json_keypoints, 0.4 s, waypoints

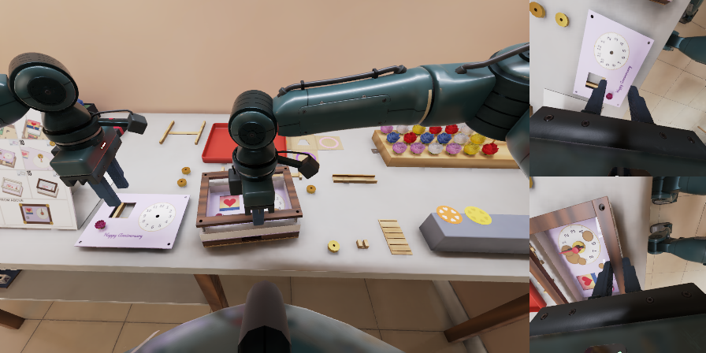R 382 14 93, 0 0 -100, -99 -12 0, 17. L 407 285 131, 0 0 -100, -99 -12 0, 36. Base. Head 0 44. Camera 112 0 456, 72 0 -69, 0 -100 0
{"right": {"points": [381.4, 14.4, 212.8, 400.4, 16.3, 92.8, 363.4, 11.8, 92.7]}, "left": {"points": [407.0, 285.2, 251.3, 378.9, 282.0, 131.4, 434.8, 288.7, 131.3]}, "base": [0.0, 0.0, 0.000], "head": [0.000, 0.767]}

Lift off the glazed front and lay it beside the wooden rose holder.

{"right": {"points": [380.4, -1.0, 232.8, 391.9, 0.3, 112.9, 371.8, -2.2, 112.6]}, "left": {"points": [406.5, 285.0, 251.3, 378.4, 281.7, 131.3, 434.3, 288.4, 131.3]}, "base": [-0.2, 0.1, 0.000]}
